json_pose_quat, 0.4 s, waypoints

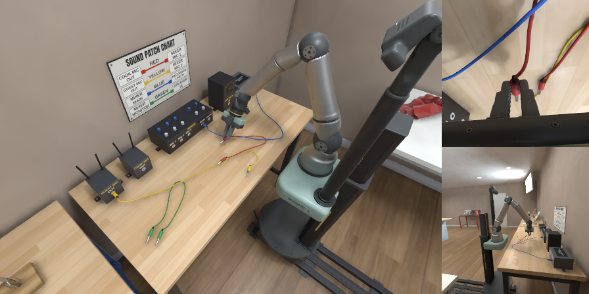R 454 157 67, 2 49 -87, -100 4 0, 13. Base. Camera -26 799 878, 42 -52 -74, -77 -63 1
{"arm": {"position": [0.454, 0.157, 0.067], "rotation": [0.185, -0.668, 0.699, 0.176], "gripper": 0.013}, "base": [0.000, 0.000, 0.000]}

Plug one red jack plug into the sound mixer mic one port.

{"arm": {"position": [0.475, 0.221, 0.083], "rotation": [0.212, -0.507, 0.824, 0.134], "gripper": 0.000}}
